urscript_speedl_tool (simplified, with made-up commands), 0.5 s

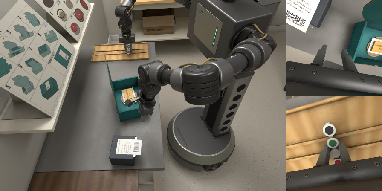R -163 917 1289, 0 100 0, 100 0 1, 25. L -55 801 595, -22 98 3, -24 -8 97, 40. Base. Camera 943, -4 74 67, 100 6 0

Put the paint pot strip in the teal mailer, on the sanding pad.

right: speedl(in_tool([-0.112, 0.004, -0.083, 0.00, 0.00, -0.05]), a=5)
right: rq_move(205)
left: speedl(in_tool([0.000, 0.000, 0.000, 0.00, 0.00, 0.00]), a=5)
left: rq_move(162)
set_base([0.000, 0.000, 0.000])
